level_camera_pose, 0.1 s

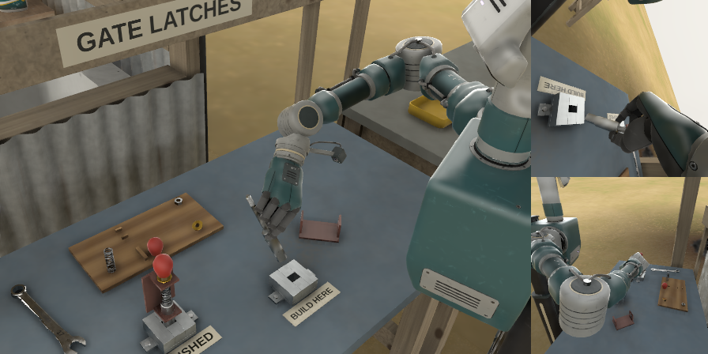R 40 704 738, -41 89 -21, 13 -18 -98, 7, tips 17 30 124, 16 60 125, 6 45 63, -10 43 56, -22 41 51. Base. Camera 837, 3 61 79, 100 -5 0
R510676434459589479513482402007t500500500i500500500m500500500r500500500l500500500 B500500500

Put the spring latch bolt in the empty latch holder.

R515677433458585469530481406000t503530488i505473487r500499500l501499501
